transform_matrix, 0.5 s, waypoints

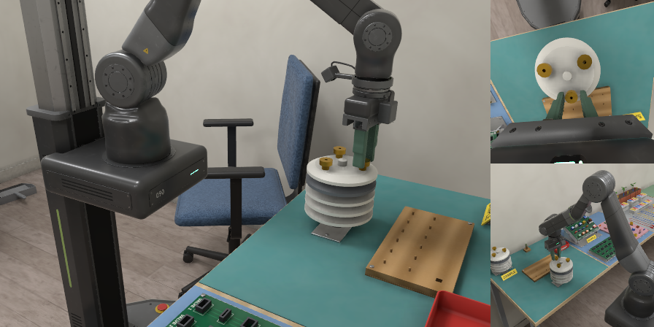R 564 49 157, 0 0 -100, 18 98 0, 30. Base. Camera 745 -754 480, -44 81 -39, 88 47 0
matrix: -0.984 0.177 0.000 0.564 0.177 0.984 0.002 0.049 0.001 0.002 -1.000 0.157; gripper: 0.030
base: 0.000 0.000 0.000

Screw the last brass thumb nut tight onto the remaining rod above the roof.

matrix: -0.612 0.791 -0.001 0.564 0.791 0.612 0.000 0.049 0.000 -0.001 -1.000 0.157; gripper: 0.015
